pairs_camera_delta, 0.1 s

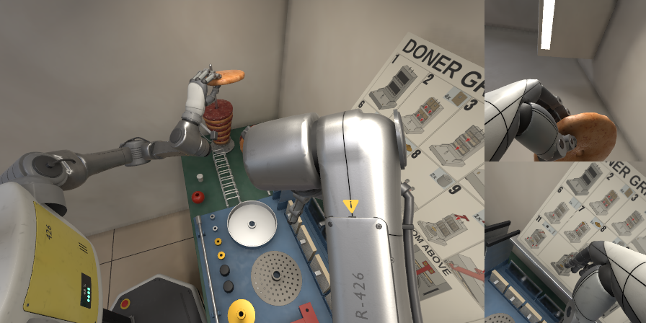R 143 76 442, 4 66 75, 88 -37 28, 104, tips 9 -10 133, 25 112 135, 7 113 135, -11 113 131. L -86 -272 785, 46 -61 65, 11 76 64, 13, tips 16 -35 133, 25 -64 135, 6 -64 135, -12 -63 132. Base. Camera 899, -4 -66 -75

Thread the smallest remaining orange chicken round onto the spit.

R: position x=+0 y=+0 z=+0 thumb thumb_x=+0 thumb_y=+0 thumb_z=+0 middle middle_x=+0 middle_y=+0 middle_z=+0 ring ring_x=+0 ring_y=+0 ring_z=+0 | L: position x=-19 y=-49 z=+12 rotation rx=+7.8 ry=-2.3 rz=+0.8 grip=-12 thumb thumb_x=+2 thumb_y=-37 thumb_z=-18 index index_x=-3 index_y=+21 index_z=-10 middle middle_x=-1 middle_y=+10 middle_z=-6 ring ring_x=+0 ring_y=+7 ring_z=-3 | base forward=+0 left=+0 turn_left=+0.0
